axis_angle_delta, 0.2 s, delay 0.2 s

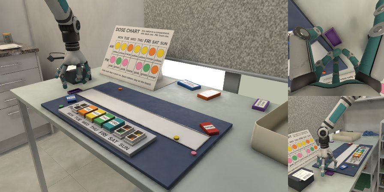R 541 442 51, 1 1 -100, 98 18 1, 63, tips 0 -65 147, 112 -37 130, 16 22 146, -16 21 146, 6 2 133. Base. Camera 151 -470 383, 61 69 -40, 75 -66 -1

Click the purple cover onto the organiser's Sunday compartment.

position: 0.3 0.3 -0.9; rotation: 0.01 -0.07 -1.00 4.2; gripper: 6.3; thumb: 0.0 0.0 0.0; index: 0.0 0.0 -0.1; middle: 0.0 0.0 0.0; ring: 0.1 0.0 0.0; little: 0.0 0.0 -0.1
base: 0.0 0.0 0.0
